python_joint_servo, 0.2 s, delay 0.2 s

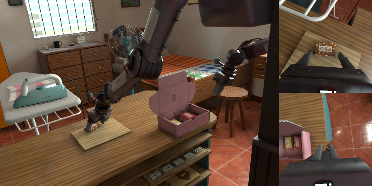R joints -31 29 -2 108 -35 -43 55, 340 -245 112, 34 17 -93, 0 -98 -18, 24. L joints 19 14 -12 44 0 -31 32, 597 347 31, 51 19 -84, 35 -94 0, 89. Torso joints 927. Base. Camera -380 659 553, 80 -48 -35, -54 -84 -9
right.servo_j([-0.533, 0.503, -0.031, 1.885, -0.618, -0.751, 0.958])
right.gripper.move(0.024)
left.servo_j([0.325, 0.238, -0.213, 0.767, 0.003, -0.545, 0.561])
left.gripper.move(0.089)
torso.move(0.927)
base.move(0.000, 0.000, 0.000)

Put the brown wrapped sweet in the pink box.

right.servo_j([-0.532, 0.503, -0.032, 1.885, -0.619, -0.752, 0.958])
left.servo_j([0.379, 0.223, -0.220, 0.663, 0.005, -0.496, 0.555])
